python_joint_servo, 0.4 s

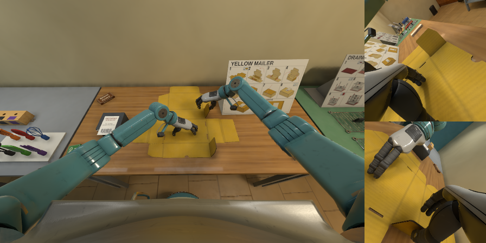R joints 57 19 -45 51 83 -61 -74, 600 -130 64, 17 8 -98, 18 98 11, 42, tips 15 17 124, 21 73 125, 4 75 125. L joints 43 14 -55 78 61 -61 -45, 454 -13 15, 4 -2 -100, -9 100 -3, 96, tips 15 10 122, 21 -103 125, 4 -103 125. Torso joints 348. Base. Head 0 55. Camera 125 0 593, 58 0 -82, 0 -100 0
right.servo_j([0.992, 0.335, -0.793, 0.895, 1.444, -1.071, -1.300])
right.gripper.move(0.042)
right.move_thumb(0.015, 0.017, 0.124)
right.move_index(0.021, 0.073, 0.125)
right.move_middle(0.004, 0.075, 0.125)
left.servo_j([0.750, 0.238, -0.959, 1.366, 1.070, -1.068, -0.778])
left.gripper.move(0.096)
left.move_thumb(0.015, 0.010, 0.122)
left.move_index(0.021, -0.103, 0.125)
left.move_middle(0.004, -0.103, 0.125)
torso.move(0.348)
base.move(0.000, 0.000, 0.000)
head.move(-0.001, 0.956)

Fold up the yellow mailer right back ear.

right.servo_j([1.062, 0.287, -0.812, 0.746, 1.447, -1.135, -1.411])
right.gripper.move(0.032)
right.move_thumb(0.015, 0.023, 0.125)
right.move_index(0.021, 0.068, 0.125)
right.move_middle(0.004, 0.070, 0.125)
left.servo_j([0.744, 0.231, -0.967, 1.333, 1.063, -1.062, -0.788])
left.gripper.move(0.083)
left.move_thumb(0.017, 0.004, 0.123)
left.move_middle(0.004, -0.098, 0.127)
base.move(0.000, 0.000, 0.001)
